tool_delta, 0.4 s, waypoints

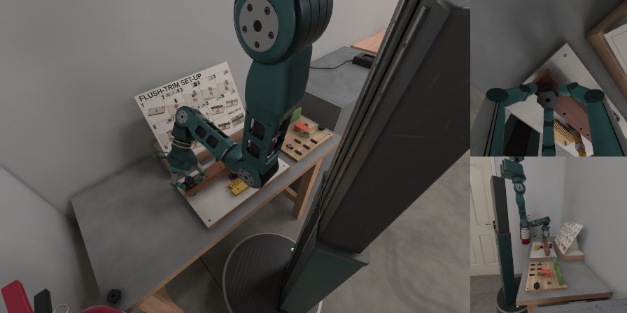R -197 619 479, 0 100 0, 55 0 84, 42, tips 0 -31 152, 23 13 152, -27 16 152. Base. Camera 709, -3 72 69, 100 5 0

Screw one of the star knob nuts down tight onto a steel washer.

R500500500500500500497t500500500i495497500m499500500 B500500500
